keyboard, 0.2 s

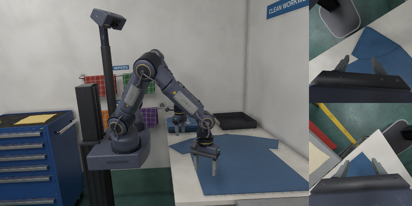R 185 486 794, -1 100 0, -80 -1 60, 69. L 135 489 1261, 0 100 0, 58 0 81, 69. Base. Camera 1420, -1 22 98, 100 7 0

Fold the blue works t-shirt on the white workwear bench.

R> d7 f15 w7 q7 x5 L> a7 f14 w14 e4 x5
